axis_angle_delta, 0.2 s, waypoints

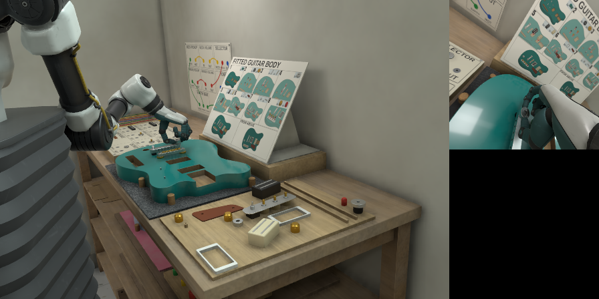R 521 -305 909, 0 0 -100, 35 -93 0, 6, tips 13 33 107, 22 63 108, 6 45 69, -10 42 62, -22 40 56. Base. Camera -728 -536 1272, 95 6 -30, 4 -100 -7

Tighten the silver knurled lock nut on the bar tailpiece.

position: 0.0 -0.1 0.0; rotation: 0.52 0.63 -0.58 0.1; gripper: 0.0; thumb: 0.7 0.4 -0.3; index: -0.2 -0.7 -0.3; middle: 0.0 0.0 -0.1; ring: 0.0 0.0 0.0; little: 0.0 0.0 0.0
base: 0.0 0.0 0.0
